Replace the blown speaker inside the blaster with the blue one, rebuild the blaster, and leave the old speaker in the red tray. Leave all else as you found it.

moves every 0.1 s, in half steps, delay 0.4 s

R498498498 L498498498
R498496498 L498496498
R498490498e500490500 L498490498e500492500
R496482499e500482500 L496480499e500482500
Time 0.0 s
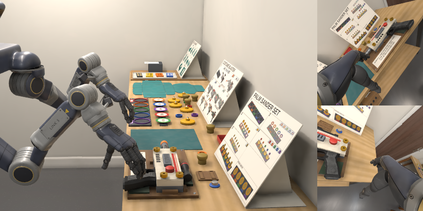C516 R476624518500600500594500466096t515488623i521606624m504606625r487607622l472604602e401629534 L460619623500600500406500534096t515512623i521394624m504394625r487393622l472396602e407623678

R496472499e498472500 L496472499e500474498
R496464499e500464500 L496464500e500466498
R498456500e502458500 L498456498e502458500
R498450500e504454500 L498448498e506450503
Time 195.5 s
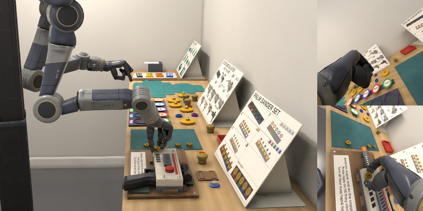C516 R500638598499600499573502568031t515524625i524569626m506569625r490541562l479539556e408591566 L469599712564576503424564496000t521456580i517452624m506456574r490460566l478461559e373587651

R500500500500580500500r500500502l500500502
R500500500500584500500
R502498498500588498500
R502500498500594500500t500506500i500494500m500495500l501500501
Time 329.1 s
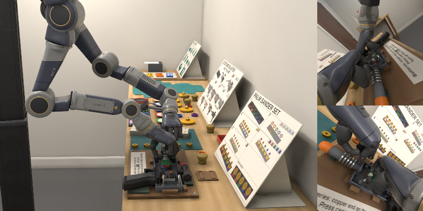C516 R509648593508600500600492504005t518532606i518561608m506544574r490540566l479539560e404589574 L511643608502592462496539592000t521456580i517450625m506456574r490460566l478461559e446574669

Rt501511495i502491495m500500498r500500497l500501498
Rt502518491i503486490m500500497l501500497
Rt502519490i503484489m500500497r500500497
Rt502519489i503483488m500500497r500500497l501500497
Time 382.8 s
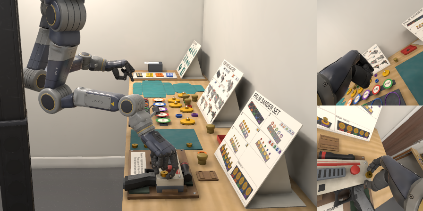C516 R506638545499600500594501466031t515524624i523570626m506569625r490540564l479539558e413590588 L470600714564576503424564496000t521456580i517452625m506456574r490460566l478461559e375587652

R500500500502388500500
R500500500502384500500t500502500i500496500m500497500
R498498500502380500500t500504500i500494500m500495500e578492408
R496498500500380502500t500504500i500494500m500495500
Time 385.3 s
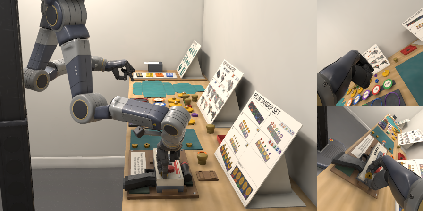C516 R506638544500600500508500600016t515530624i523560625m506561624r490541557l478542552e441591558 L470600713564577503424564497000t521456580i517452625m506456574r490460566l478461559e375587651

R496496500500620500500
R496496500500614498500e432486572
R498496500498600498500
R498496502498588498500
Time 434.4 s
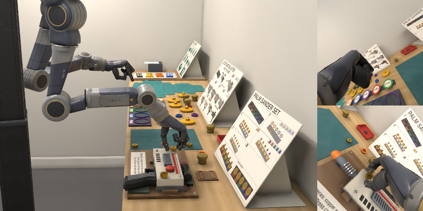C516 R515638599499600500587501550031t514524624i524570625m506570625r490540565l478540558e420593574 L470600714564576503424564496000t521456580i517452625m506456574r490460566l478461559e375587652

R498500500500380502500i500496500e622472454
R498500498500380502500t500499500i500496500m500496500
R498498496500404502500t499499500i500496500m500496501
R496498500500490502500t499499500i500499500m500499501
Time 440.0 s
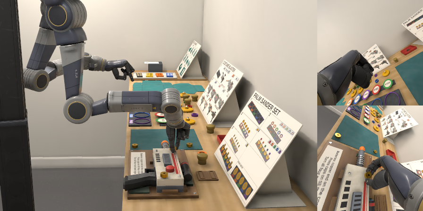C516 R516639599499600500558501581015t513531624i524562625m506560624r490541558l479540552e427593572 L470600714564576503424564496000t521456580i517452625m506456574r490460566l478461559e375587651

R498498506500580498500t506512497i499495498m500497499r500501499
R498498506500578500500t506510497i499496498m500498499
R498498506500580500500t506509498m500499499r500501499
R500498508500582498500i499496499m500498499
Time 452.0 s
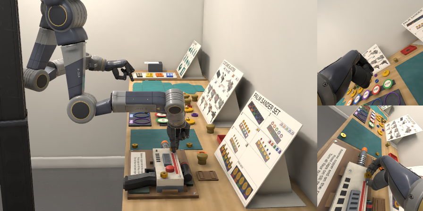C516 R516639599499600500550500587015t512530623i523562625m506559623r490540562l479540556e430593571 L470599714564576503424564497000t521456580i517452625m506456574r490460566l478461559e375587651

R496498506500580498500t507517495i498492498r500501498l500501498
R496500508500578500500
R498500508500578500500
R498500508500580500500i499491497r499501498l500501498
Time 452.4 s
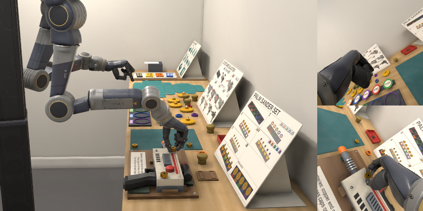C516 R516639598499600500591501541015t512531624i524562624m506559623r491540559l479540554e416592574 L470600714564576503424564496000t521456580i517452625m506456574r490460566l478461559e375587651

R498500508500582498500
R500500508498588498500
R502500508498596500500t507517495r500502499e618498482
R502500508500604500500t505510498i499495499m500497499r500501500
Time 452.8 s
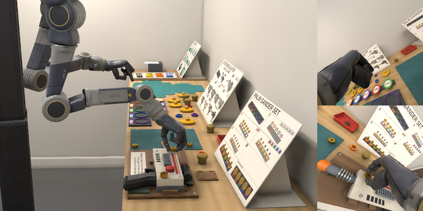C516 R515639598499600501599501483015t513531624i523562625m506559623r491541557l479541552e418593572 L470599714564576503424565497000t521456580i517452625m506456574r490460566l478461559e375587651

R504500506500612500500t501501500i500499500m500499500r500500501
R504498506498580500500t500498500i500501500m500501500r500499501
R504498506500490500500t500497500i500502500m500502500r500499500
R502500502502418500500t501496500i500503500m500502500
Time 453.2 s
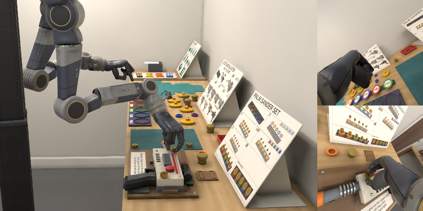C516 R515639598499600500565501424015t513531624i524562625m506560624r490543556l478542551e440592569 L470599714565576503424565497000t521456580i517452625m506456574r490460566l478461559e375587651

R498498500500394498500t501495500i500505500m500504499r500499501l500499501
R496498500500394498500t502495500m500506500r500500504l500498504
R498498502500404498500i500503500m501506500r500499504l501497504
R500498500500412496500m501504501r500499507l501499505
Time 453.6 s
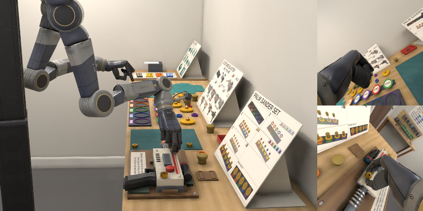C516 R516639599499600501554501416021t513528624i524564625m506564625r490542556l478542550e442592570 L471600714564577503424564496000t521456580i517452625m506456574r490460566l478461559e375587651

R500498500500416496500t501500501m500501501
R500498498500420496500r500500504l500500502
R500498496500424496500i500501500r500500502l500500502
R500498496500424498500r500500502
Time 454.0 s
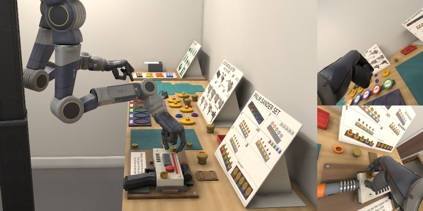C516 R515639600498600501596502473031t515523624i524569625m507570624r490540561l479539555e420593572 L470600714564576503424565496000t521456580i517452625m506456574r490460566l478461559e375587651

R500498496500420498500t499500500l500500502
R500500498500416498500
R500500498500410500500
R500500498502398500500l501500501
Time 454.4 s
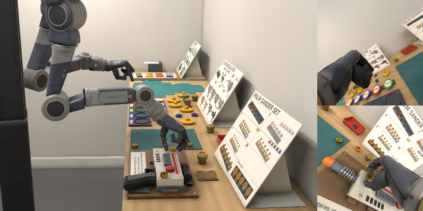C516 R515639600499600500595501531031t516524625i524569625m506570625r490540565l478539558e416592575 L470600714564576503424564496000t521456580i517452625m506456574r490460566l478461559e375587652

R500500500502386500500t500506500i500496500m500495500
R498500500500380500500
R498500498500380500500t500502500i500496500m500495500
R498500498500380500500t499499499i500496500m500496500
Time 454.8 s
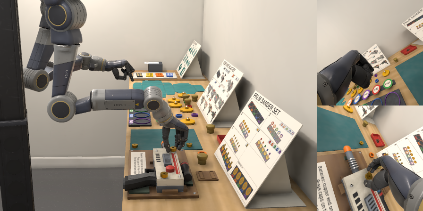C516 R516639599500600499562501579031t515524625i524570625m506570625r490540566l478539559e429593571 L470600714564576503424564496000t521456580i517452625m506456574r490460566l478461559e375587651

R498500500500410502500t499502499i500501500m501500500
R498500500500500502500t499508498i499499500m500498499r500500499l500500499
R496500500500580502500t500515497i499496499m500496498r500500497l500500497
R492500498500614500500t502521494i499492498m499492497
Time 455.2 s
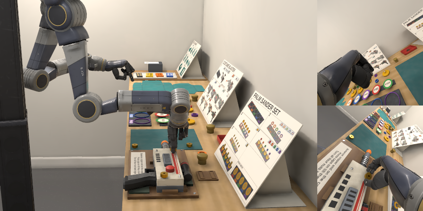C516 R516639599501600500478500598023t516527625i524566625m506565625r490540566l479539560e453588564 L470600714564576503424564497000t521456580i517452625m506456574r490460566l478461559e375587651

R492500498498620500500r500500497
R492500502500620502500t506519494i499492497m500495498r500500497l501500498
R494498504500606500500i499491497m500495498r500500497l501501498
R496496506500560500500t508518495r500500497l501501498
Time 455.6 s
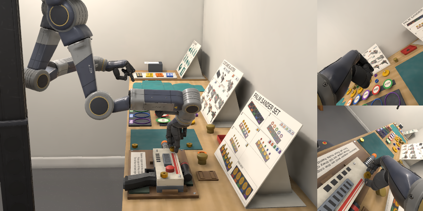C516 R516639599501600500502500600016t512531624i523563625m506560623r490540564l479539557e444591567 L470600714564577503424564497000t521456580i517452625m506456574r490460566l478461559e375587651

R496498506500520500500r500500497l500500498
R496498506t510518494l500500498
Ri498493498r500501497l500500498
hold
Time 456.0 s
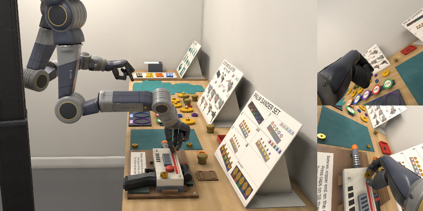C516 R516639598500600500565500576014t510532623i524563624m506559623r490540561l479540555e425593573 L470600714564576503424564496000t521456580i517452625m506456574r490460566l478461559e375587651

hold
R496498506500538500500t509517495r499501499l500501499
R496496506500572500500
R496496508500556498500
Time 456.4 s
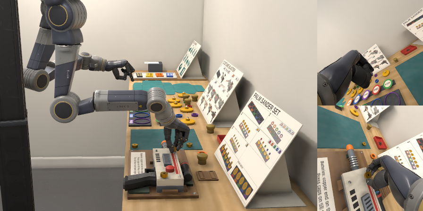C516 R516639598500600500568500573014t511532623i524563625m506559623r491540558l479540553e424593573 L470600714564576503424564497000t521456580i517452625m506456574r490460566l478461559e375587651

R496496510502522498500t509516495m500497499r500501499l500501499
hold
Rr500502499
R498496510500500500500i499493498
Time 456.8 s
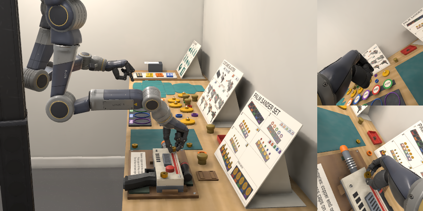C516 R516639598500600500587500549014t512532624i523563625m506559623r490541557l479541552e418592574 L470600714564576503424564497000t521456580i517452625m506456574r490460566l478461559e375587651

hold
hold
R498496508500532500500
R496496508500564500500e482498506
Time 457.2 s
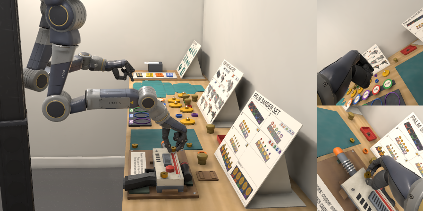C516 R516639598500600500590500544015t512531624i523563625m506559623r490543556l478542551e417592574 L470600713564576503424564497000t521456580i517452625m506456574r490460566l478461559e375587651

R498494510500560498500e488498506
R500494510502530498500
hold
hold
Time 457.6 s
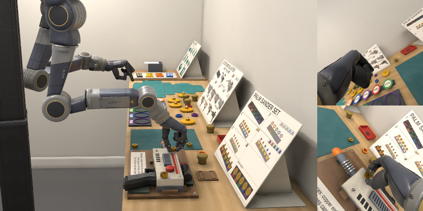C516 R516639598499600500596501529015t513531624i523563625m506559623r490543556l478542551e415592575 L470600714564576503424564497000t521456580i517452625m506456574r490460566l478461559e375587651

R500496510500532500500
R500496510500564500500
R500494510500560498500
R502494510500530498500
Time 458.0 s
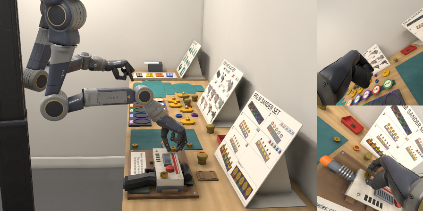C516 R515639598500600500600500509015t513531624i523563625m506559624r490543556l478542551e414592575 L470599714564576503424564497000t521456580i517452625m506456574r490460566l478461559e375587651

hold
Rt509516495i499492497m500496498
hold
hold
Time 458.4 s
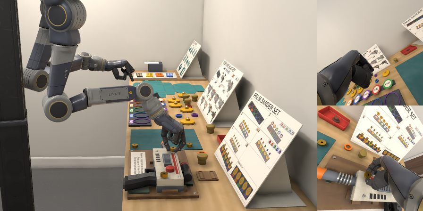C516 R515639598499600500596501473015t513532624i523564625m506559624r490543556l478542551e418593573 L470600714564576503424564497000t521456580i517452625m506456574r490460566l478461559e375587651

R500494510500536498500t508518494i498490497m500495498
R500494510500570498500t508520493i498489497m500494497
R502492510500558496500t508520493i498488497m500493497
R504492508t507520493
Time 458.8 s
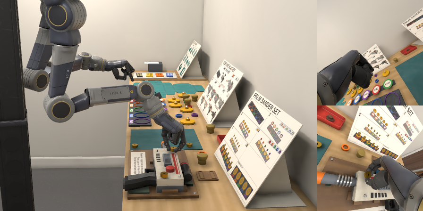C516 R515639598499600500596501473015t514532624i523564625m506559624r490543556l478542551e419593573 L470599714564576503424564497000t521456580i517452625m506456574r490460566l478461559e375587651

R504492508500504498500t507519493
Rt507517494i499489496m500495497
Rt507515495i499491497m500495498
Rt507514496m500496498
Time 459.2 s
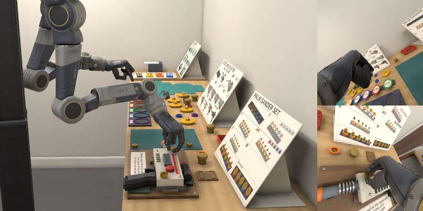C516 R515639598499600500580500441015t515533624i523564625m506559624r490543556l478542551e429593570 L470600714564576503424564497000t521456580i517452625m506456574r490460566l478461559e375587651

R504494508500502498500
R504494508502532498500
R504494508502568498500
R504492508500558498500e584490496
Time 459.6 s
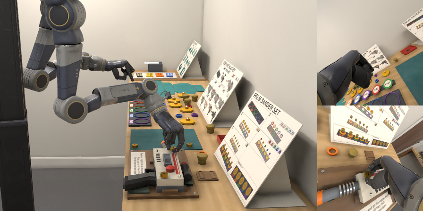C516 R515639598499600500580501440015t515532624i523564625m506560624r490543556l478542551e429593570 L470599714564576503424564497000t521456580i517452625m506456574r490460566l478461559e375587651

R504492506498526498500t506513496
hold
hold
R504494504502540496500
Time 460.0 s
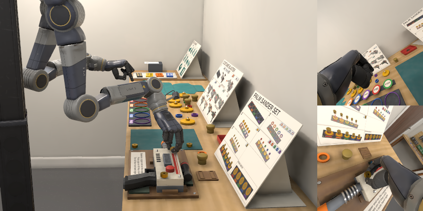C516 R515639599499600500556501417015t515533624i523565625m506561624r490543556l478542551e442592569 L470600714564576503424564496000t521456580i517452625m506456574r490460566l478461559e375587651

R504494504500574498500
R506492506498556498500
R506492504500522498500
Rt507513496m499492497
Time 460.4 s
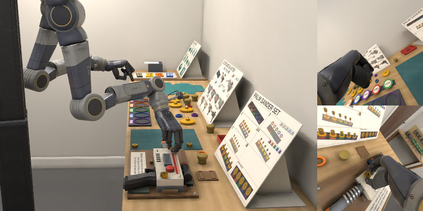C516 R515639599499600501536501407015t514533624i523565625m506561624r490543556l478542551e446591569 L470599714564576503424565496000t521456580i517452625m506456574r490460566l478461559e375587651

Rt507514495i499490497
hold
R504494502
Rt506511497i499493498m500494498
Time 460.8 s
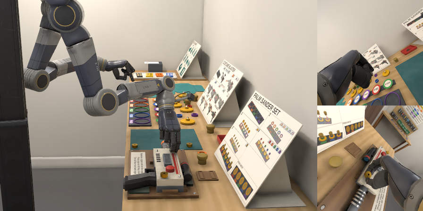C516 R515639599499600500520501402015t513533624i523565625m506561624r490543556l478542551e453589572 L470600714564576503424564496000t521456580i517452625m506456574r490460566l478461559e375587651

Rt502504499i499497499m500498499
Rt500499500i500501500m500501500
Rt500498500i500502500m500502500
Rt501497500i500503500m500503500
Rt501496500i500504500m500503500
Rt501494500i500504500m500505500r500498504l500498504
Ri500502500m501505500l500499503
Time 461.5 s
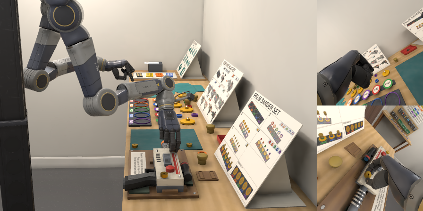C516 R515639599499600500520501402018t513532624i524566625m505563625r490543556l478542551e453589573 L470600714564576503424564496000t521456580i517452625m506456574r490460566l478461559e375587651

Rt501496500r500498507l501498506
Rm501501500r500500504l500500503
R498498498500492500500r500500502l500500503
R498500498500450500500t501499501r500500502l500500502
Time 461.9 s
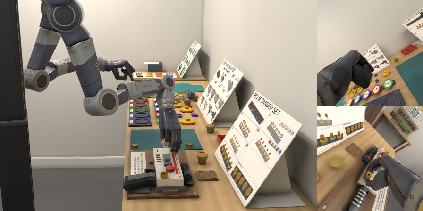C516 R516638600500600500520500402027t514527624i524570625m505568625r490542558l478541553e454589573 L470600714564576503424564496000t521456580i517452625m506456574r490460566l478461559e375587651

R498502498500406500500r500500502
R496500500500394500500
R494496500500396498500r500500502l500500501
R496498500500402498500
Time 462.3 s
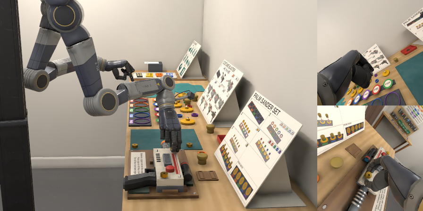C516 R516638599499600500535501406031t515524624i524570625m506570625r490541563l478540557e450590571 L470600714564577503424564496000t521456580i517452625m506456574r490460566l478461559e375587651

R498498500500410498500
R500498500500414498500r500499501l501499501
R500498498500418496500
R500498496502422496500
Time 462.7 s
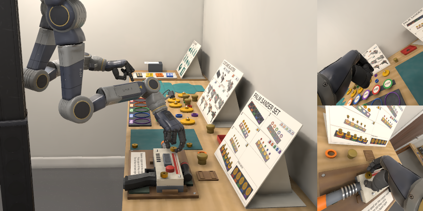C516 R515638599498600501586502450032t515523625i524570625m506570625r490541565l478540559e424593571 L470599714564576503424565496000t521456580i517452625m506456574r490460566l478461559e375587651

R500498496502424498500
R500498498500420498500
R500500500500412500500
R500498500502416500500t500506500i500495500m500496501
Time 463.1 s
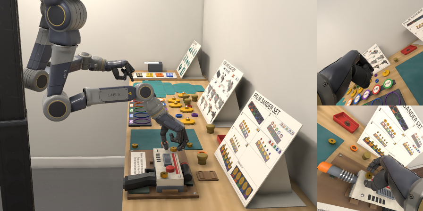C516 R515638600499600500599501511032t515523625i524570625m506570625r490540566l479539560e415592576 L470600714564576503424564496000t521456580i517452625m506456574r490460566l478461559e375587652

R500496498502450498500
Rt500506500i500495500m500495500
R496500500500498500500t500502499i500499500m500499499
Rt500509497i499497499m500497498r500500499l500500499
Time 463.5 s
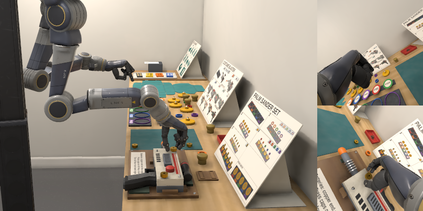C516 R516638600500600500569500572030t515524625i524569625m506569625r490540566l479539560e424593573 L470600714564576503424564496000t521456580i517452625m506456574r490460566l478461559e375587652

Rt501517495i499493498m499493497r500500497l500500497
Rt502526491i498489496m499489496l501500497
Rt502525491r500500497
Rt502526490i499491497m500490496r500500497l501501497
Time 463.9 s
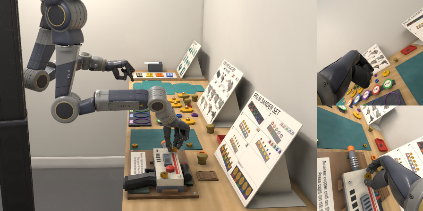C516 R516638599500600500564500577022t515528624i524565625m506565625r490540566l479539560e425593572 L470600714564576503424565496000t521456580i517452625m506456574r490460566l478461559e375587651

hold
Rr500500497
Rr500500497l500500498
Rl500500498
